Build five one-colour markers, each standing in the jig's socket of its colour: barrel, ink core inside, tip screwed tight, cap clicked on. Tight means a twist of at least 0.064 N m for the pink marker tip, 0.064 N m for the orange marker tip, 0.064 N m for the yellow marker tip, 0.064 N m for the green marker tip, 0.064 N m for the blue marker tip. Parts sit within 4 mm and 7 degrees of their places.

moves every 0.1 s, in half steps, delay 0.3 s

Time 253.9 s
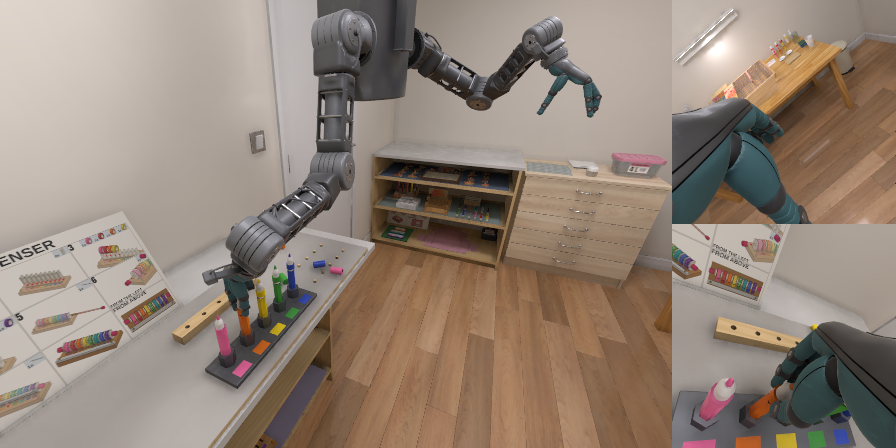C526 R446610381500600499457501590013t514531625i524559626m506559625r490543556e500549435 L663522482500600500419500558096t515512623i521394624m504394625r487393622e644514579

R504500500504604498500e479418408
R504500500502568499500
R503502501500528500500
Rt503514496i498491497m500496499
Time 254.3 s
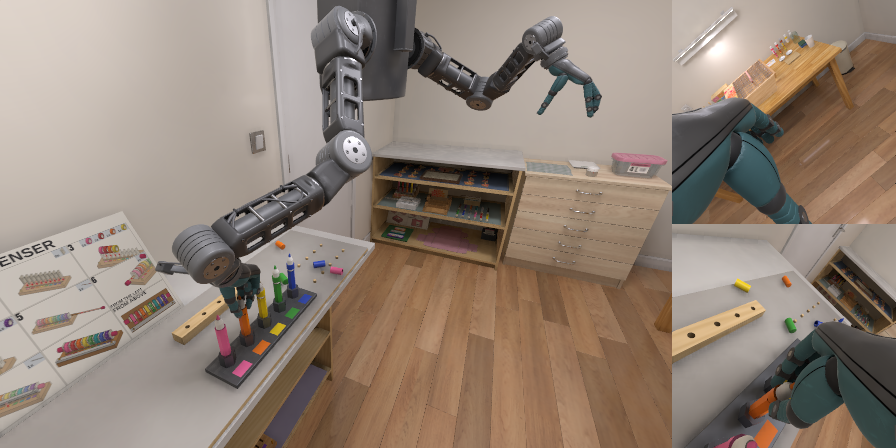C526 R447610381500600499535501594013t515531625i524559626m506559625r490543556e502533411 L663522482500600500419500558096t515512623i521394624m504394625r487393622e644514579

Rt503512496i498492497m500497499
R501500502500498500500t502510497i499493498
R501500502500490500500t501503499i500498499m500499499
R500500500500480500500t500499500i500501500m500501500
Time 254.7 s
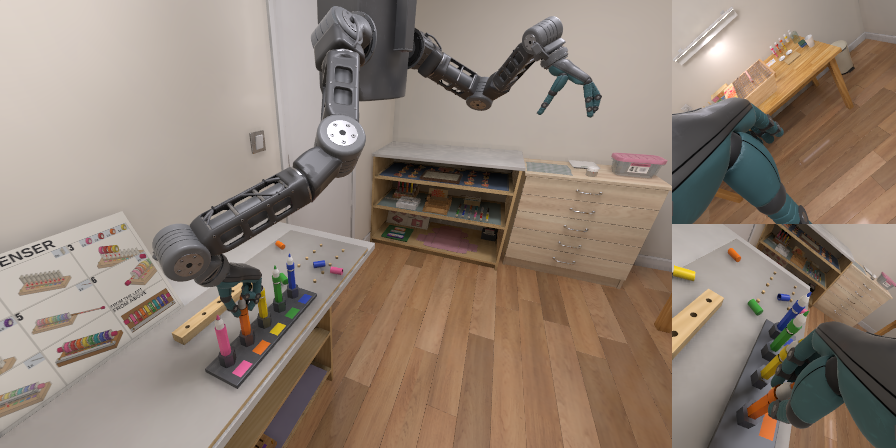C526 R447610381500600500554501584013t515531625i524559626m507559625r490543556e501531410 L663522482500600500419500558096t515512623i521394624m504394625r487393622e644514578

R500502500500464500500t500497500i499503500m500503500e519498498
R498500501500450500500t500496500i500505500m500505500
R500500500500434500500t500492500i500512499m500510500r500498504
R498502501501420502500t500495500i500509499m500507500r500499505e551528533
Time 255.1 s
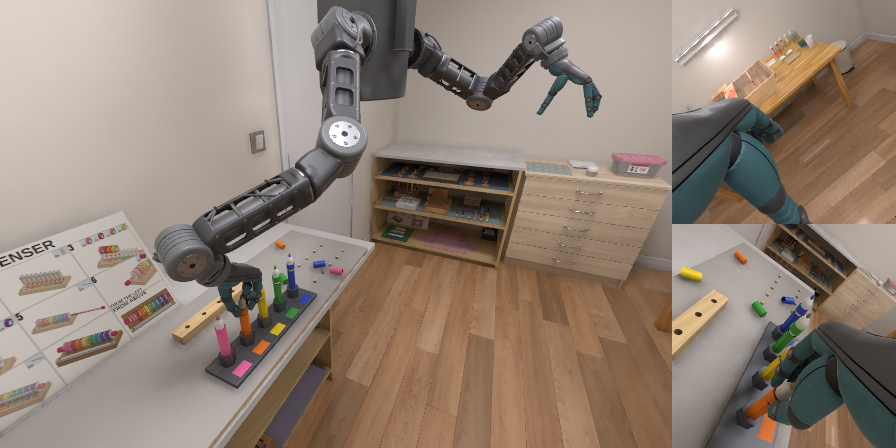C526 R447610381500600500545500589016t515529625i524561626m507560625r490543556e503531410 L663522482500600500419500558096t515512623i521394624m504394625r487393622e644514578

R500502500498406501500t500498499i499504499r500499505
R499500498498396501500t500501500r500499506
R498500501499392503500i500499500r500499505
R497500499499390503500r500499504
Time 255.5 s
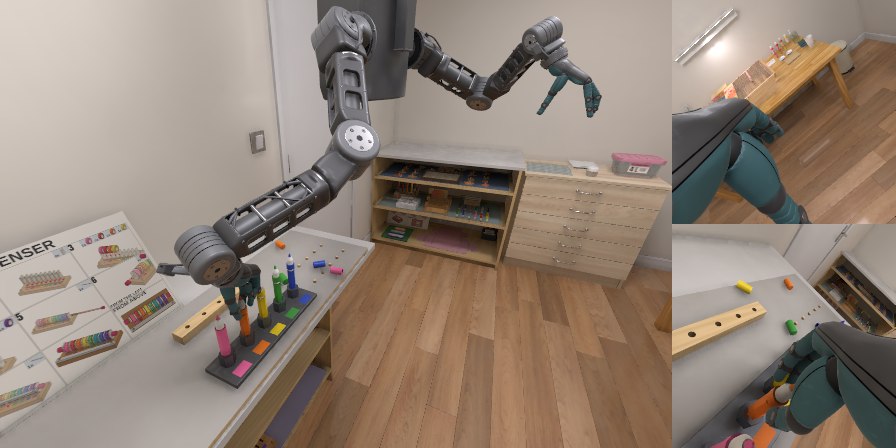C526 R447610381500600500497500600032t515523625i524571625m507569625r490542560e513536416 L663522482500600500419500558096t515512623i521394624m504394625r487393622e644514578

R499500498500390500500
R500500500500390500500
R500500500498390501500e540522589
R500500500498390501500e555500560
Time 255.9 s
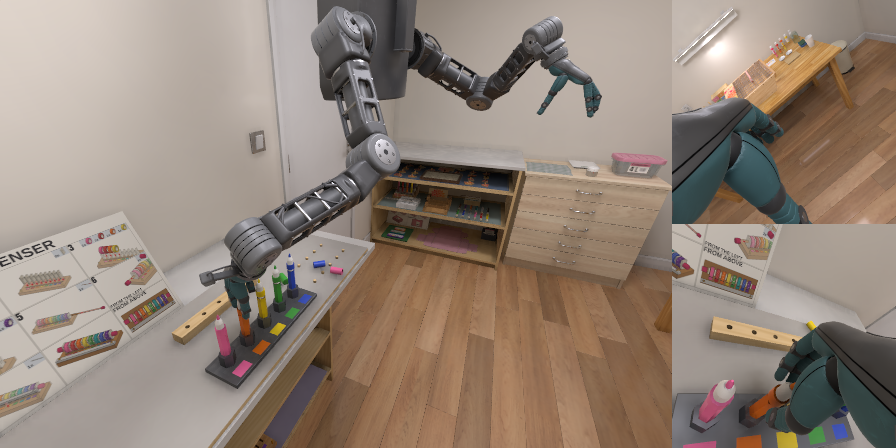C526 R446610381500600499428500570031t515524625i524570625m507569625r490540565e524546435 L663522482500600500419500558096t515512623i521394624m504394625r487393622e644514578

R499500498498398501500e555486532
R497500499498408501500e537490522
R498500501498412501500e514500524
R500500500499410503500e492512530
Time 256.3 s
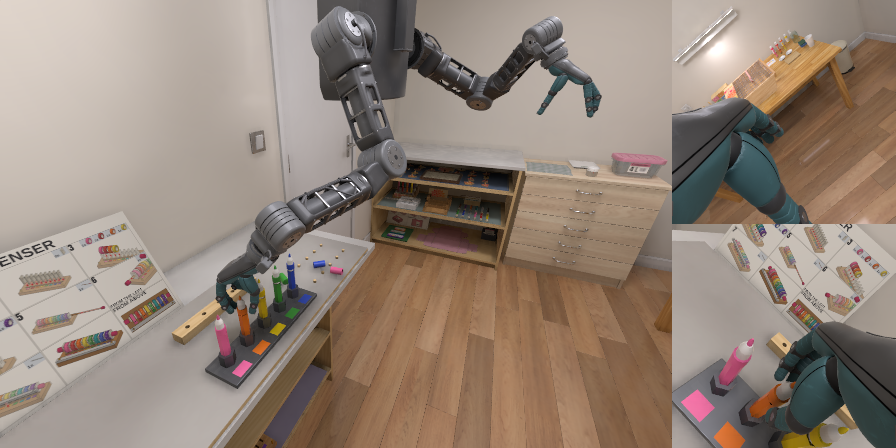C526 R447610380501600500400501499031t515524625i524570625m507569625r490540566e533547448 L663522482500600500419500558096t515512623i521394624m504394625r487393622e644514578

R498500501499406503500e473520531
R498500501500404500500e456524523
R500500500500400500500e446522508
R502500499500396500500e441516484
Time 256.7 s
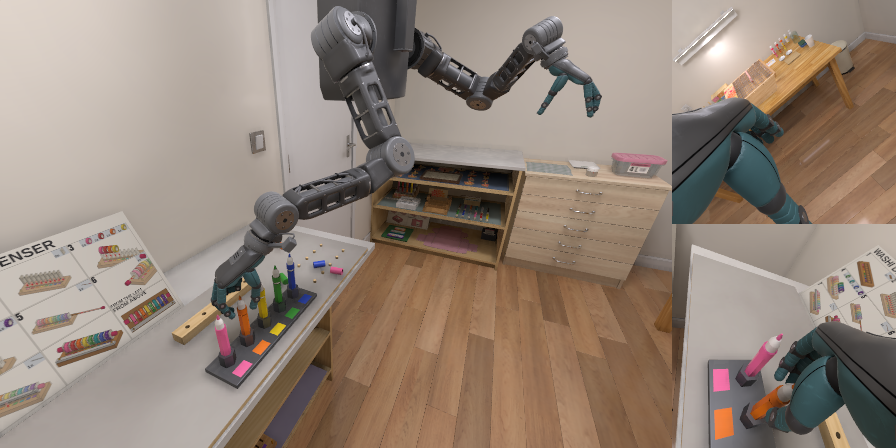C526 R447610380500600500420500440031t515524625i524570625m507569625r490540566e533549454 L663522482500600500419500558096t515512623i521394624m504394625r487393622e644514578

R501500497499390498500e430514469
R501500497499388498500e404520484
R499498498499388498500
R501500502499388498500e373514507
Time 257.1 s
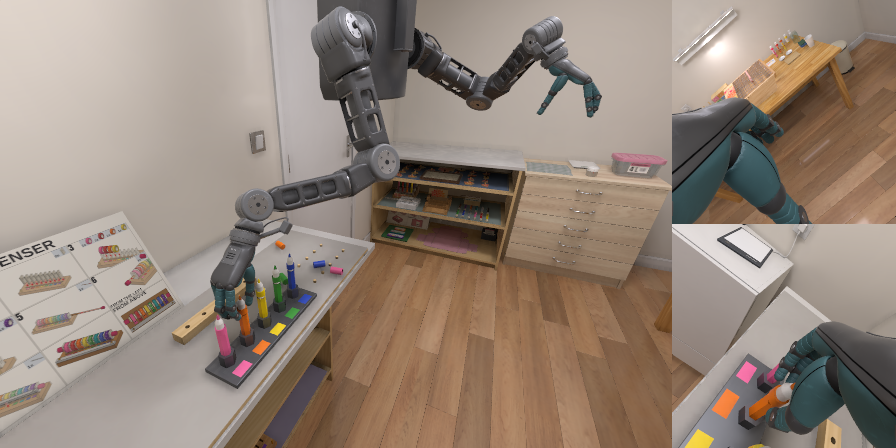C526 R446610381499600501478501402031t515524625i524570625m507569625r490540566e521553452 L663522482500600500419500558096t515512623i521394624m504394625r487393622e644514579

R503500501499388498500
R503500501501388497500
R502502504502390499500
R499500503502396499500
